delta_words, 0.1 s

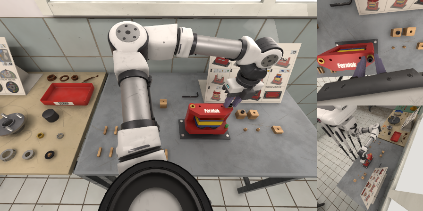R 288 438 350, 0 100 0, 99 0 14, 25. Base. Head -3 52. Camera 604, 0 79 62, 100 0 0

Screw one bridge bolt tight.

R up 1 ccw 13 close 25 B500500500
